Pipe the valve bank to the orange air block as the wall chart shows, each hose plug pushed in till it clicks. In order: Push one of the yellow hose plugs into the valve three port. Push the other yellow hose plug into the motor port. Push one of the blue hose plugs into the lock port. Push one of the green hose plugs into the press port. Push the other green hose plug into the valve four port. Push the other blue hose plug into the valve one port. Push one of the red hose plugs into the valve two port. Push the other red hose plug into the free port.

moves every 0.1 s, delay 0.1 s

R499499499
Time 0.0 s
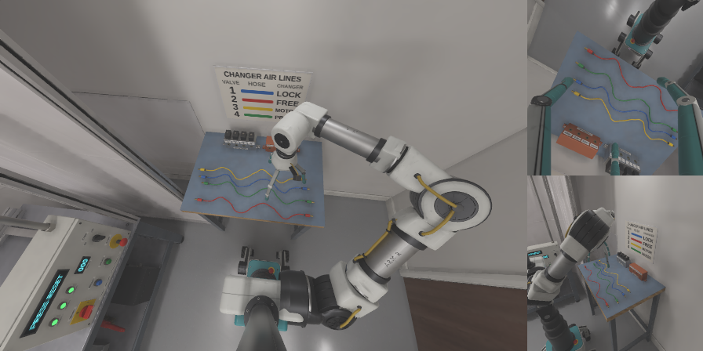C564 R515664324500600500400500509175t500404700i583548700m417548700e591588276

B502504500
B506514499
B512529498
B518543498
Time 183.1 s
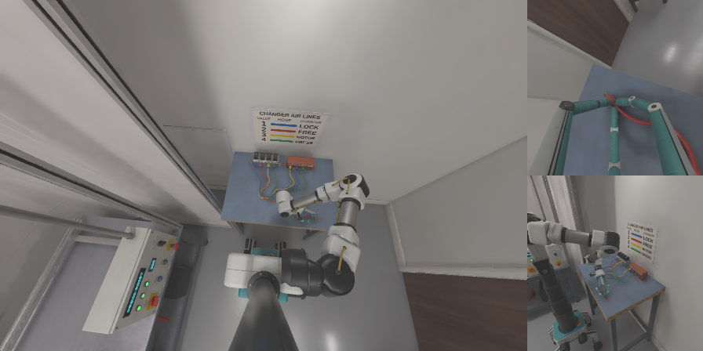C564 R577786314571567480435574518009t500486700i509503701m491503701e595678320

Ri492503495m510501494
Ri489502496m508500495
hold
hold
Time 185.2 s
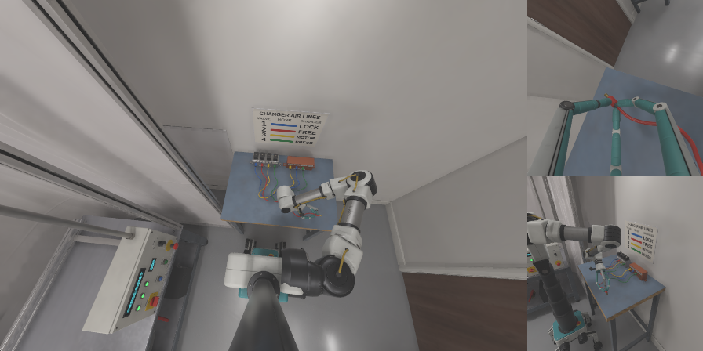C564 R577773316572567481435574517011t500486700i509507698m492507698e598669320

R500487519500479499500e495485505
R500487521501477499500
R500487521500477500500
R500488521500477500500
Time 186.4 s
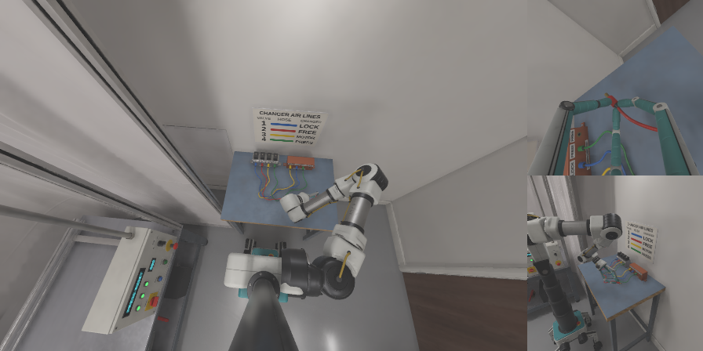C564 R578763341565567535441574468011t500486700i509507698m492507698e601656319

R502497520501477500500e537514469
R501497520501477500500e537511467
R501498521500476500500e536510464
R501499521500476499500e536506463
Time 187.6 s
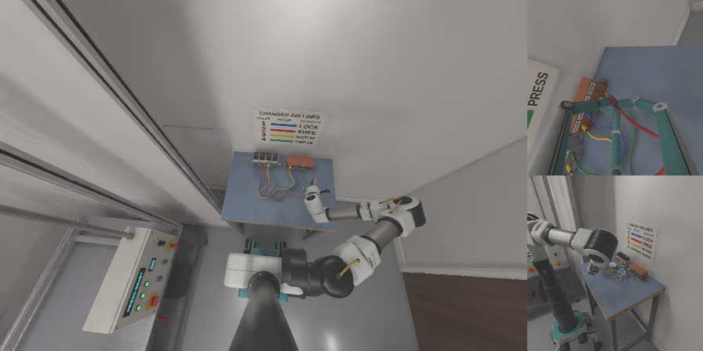C564 R577766367521567571482574435011t500486700i509507698m492507698e630664289

R505526543500488501500e501529489
R504523540500493500500e497528496
R502517529e496523499
R501510520e496518500
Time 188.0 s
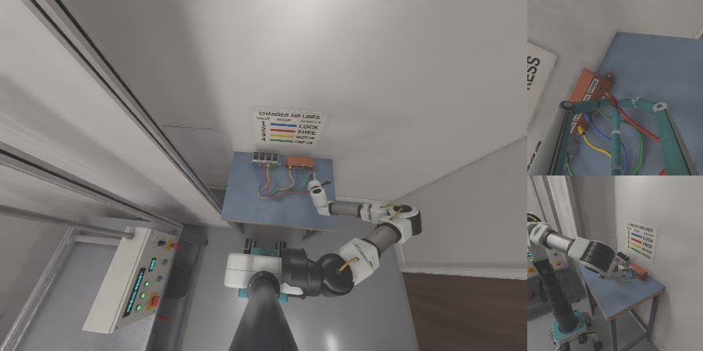C564 R578775381509568573493573433011t500486700i509507698m492507698e630673284

R500505510500499501500
hold
hold
hold
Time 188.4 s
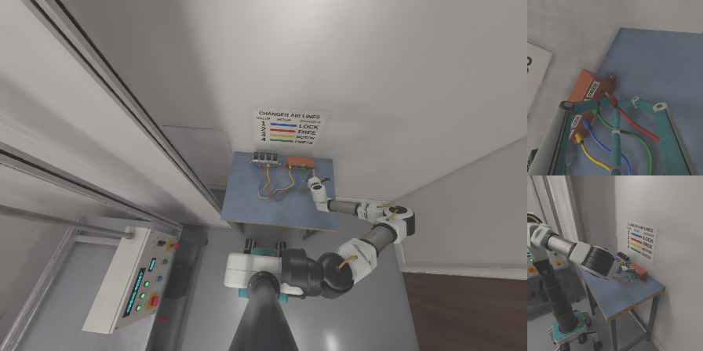C564 R579777386508568573493573432011t500486700i509507698m492507698e629677285

hold
R498498501500498500500
R498498504499495500500
R498498507498494500500
R498499508498494500500
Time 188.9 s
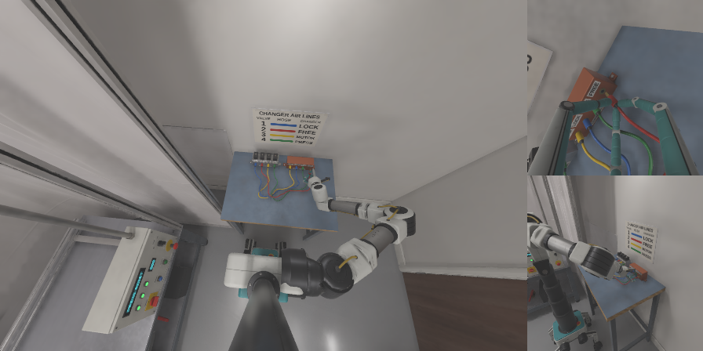C564 R578777387505568573495573432011t500486700i509507698m492507698e630677285

R498499507
R499499506
R499499505
R500498505
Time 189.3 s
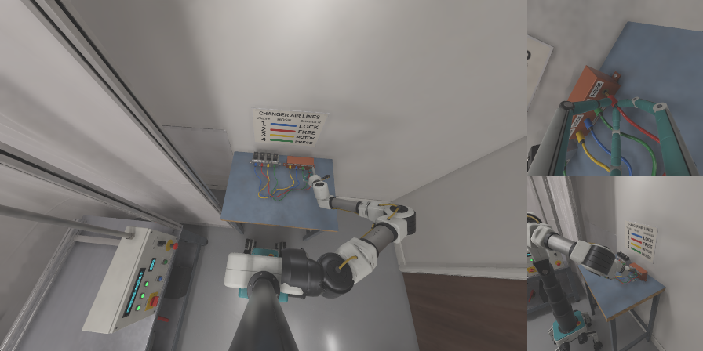C564 R578778390502570572498572430011t500486700i509507698m492507698e629676285

R500498504
R500498503
R499499501504500500500
R498500499509501499500
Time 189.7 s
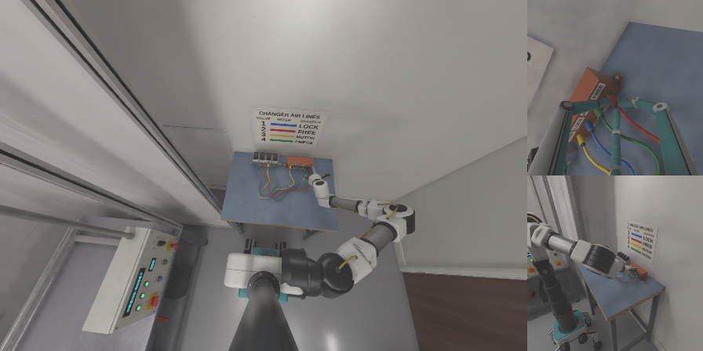C564 R578778391502569572498572431011t500486700i509507698m492507698e629676286

R499502497513502499500
R499502497517503499500
R499502497518503499500
R498502496519503499500
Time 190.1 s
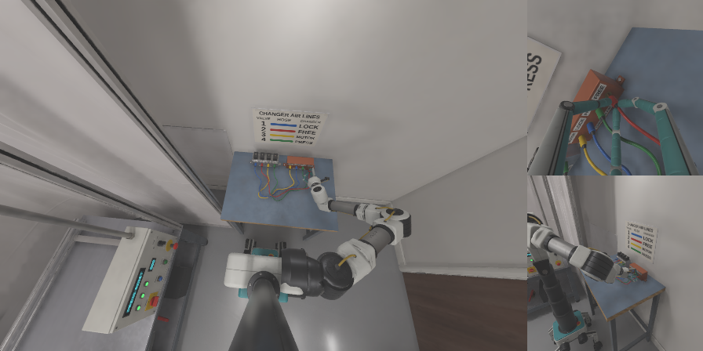C564 R578778392505558581497581442012t500486700i509508698m492507698e629682284

R498502497519503499500
R498502498518503499500
R498502499516502499500e490521501
R498501500514502499500
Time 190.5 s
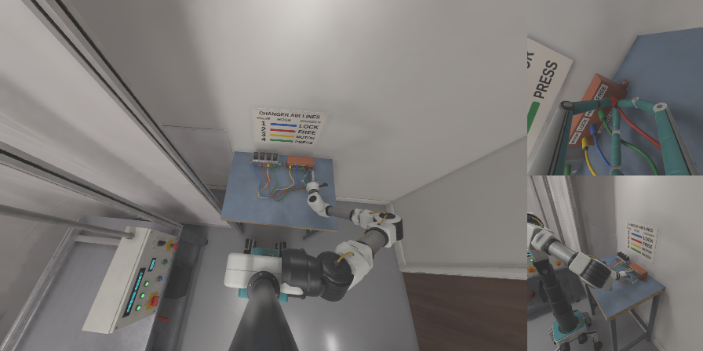C564 R578778392508541591497591459012t500486700i509508698m492508698e626691282

R499500503510501499500
R499499507
R501497511
R501496514
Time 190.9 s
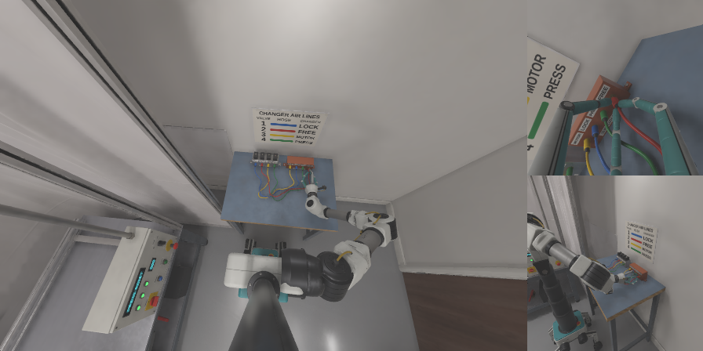C564 R578778392509531595497595469012t500486700i509509698m492508697e624696283

R501497515i498492503m501493504
R501496514i494486502m505488503
R501496515i495483502m506486502
R502494517i493483500m508486500
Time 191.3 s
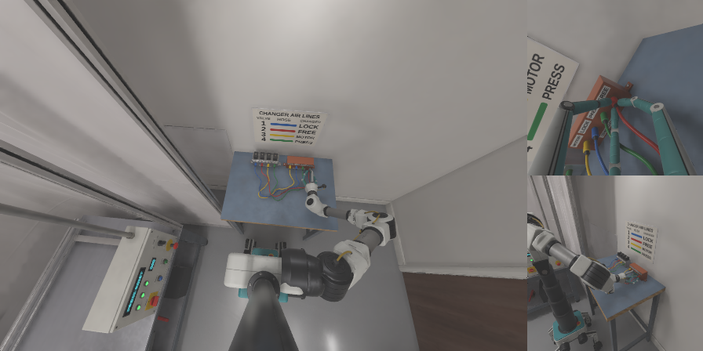C564 R578778395509531594497595469011t500486700i510505701m491503701e623696285

R501494517i491485497m510490497
R502492518i488488494m511494495
hold
hold
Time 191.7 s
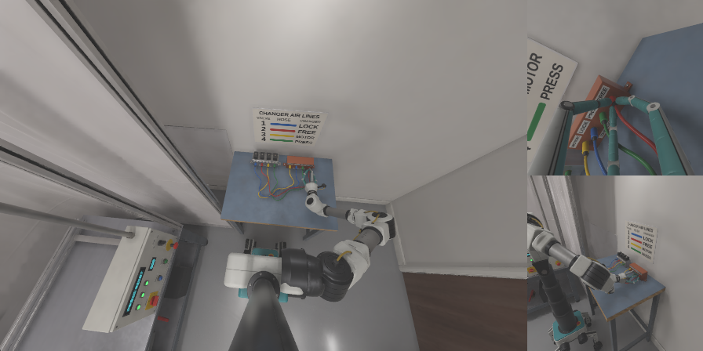C564 R578779396509532594497595468010t500486700i510502702m491501701e623696285

hold
R501492515
R500493508
R500494500
R499494496
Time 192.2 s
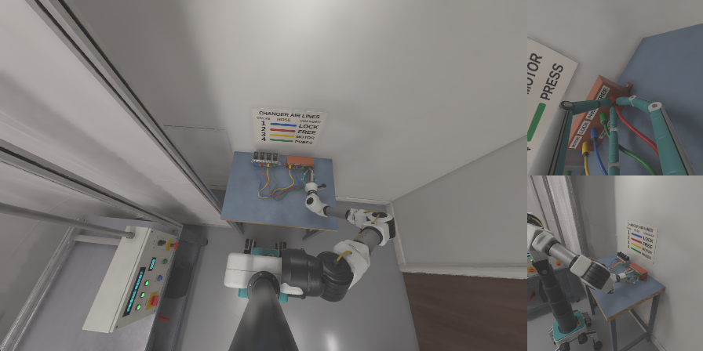C564 R578779396509532594497595468010t500486700i510503701m491502700e622696285

R499495493
R498495493i496504497m502506498e503496499
Ri495511496m503510496e502496500
Ri496518496m501515496
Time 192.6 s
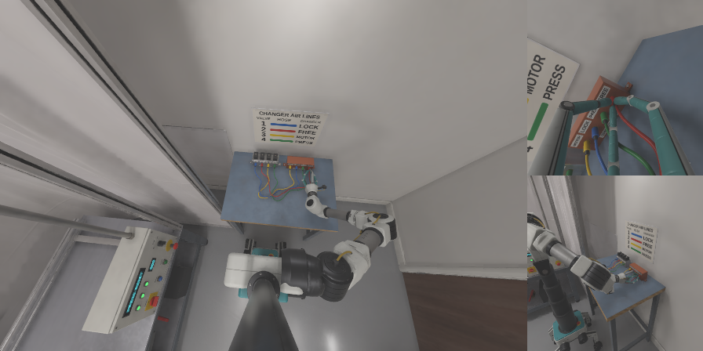C564 R578778393510530595497595470008t500486700i508501700m492503700e623696282

Ri496515496m503510496
Ri497510499m502503499
Ri498503503m502496502
Rt500497500i505505500m494499502
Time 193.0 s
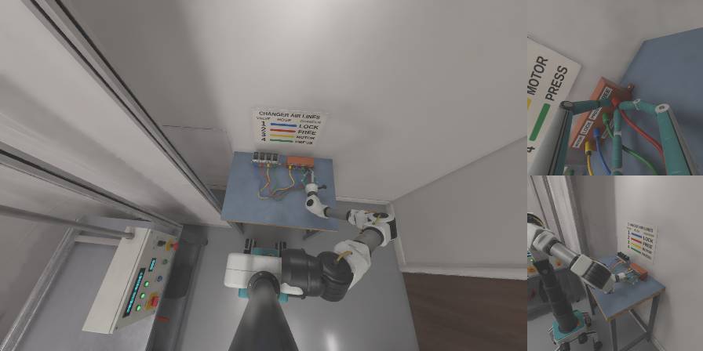C564 R578777393510530595497595470015t500486700i507512697m491511697e623695283

Ri505504499m494499501
Rt500497500i506503498
Ri505497502
Ri503495503
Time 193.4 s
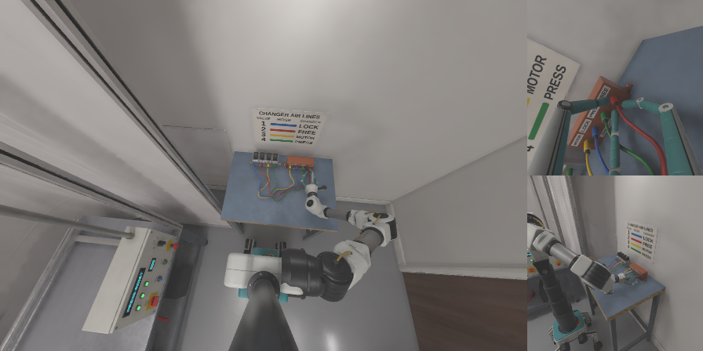C564 R578778392510530595497595470022t500483700i513515696m486508699e623695283

hold
Ri500497501
hold
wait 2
R498490498497500500500
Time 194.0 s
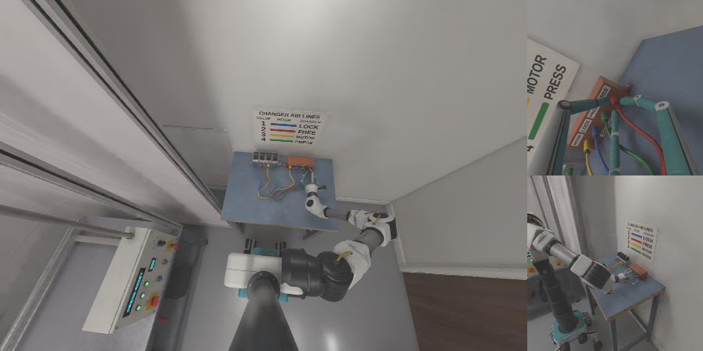C564 R578778392510531595497595470021t500482700i515509699m486508699e623695283

R498480496494500500500
R499462492489500501500
R499448486484500502500
R498438482480500502500
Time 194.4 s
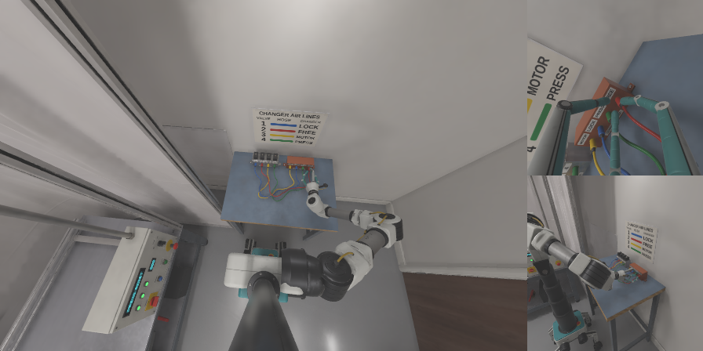C564 R578771391510538592496592462022t500482700i515509699m485509699e626691281

R496436478478500502500e525446480
R495442478480500502500
R495451480482500502500
R496466484487500501500
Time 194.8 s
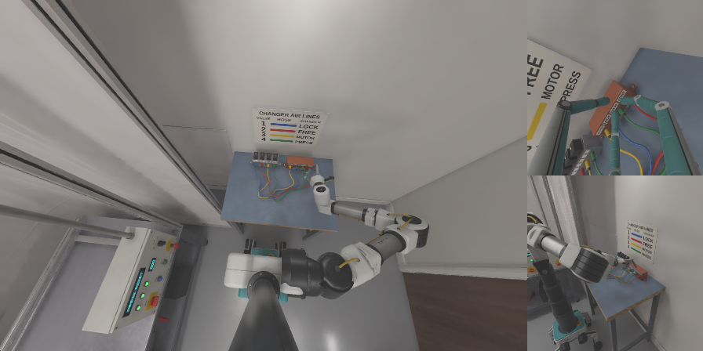C564 R578752384509558581494581442022t500482700i515509699m485509699e635674275

R497476488491500501500
R498487493495500500500
hold
hold
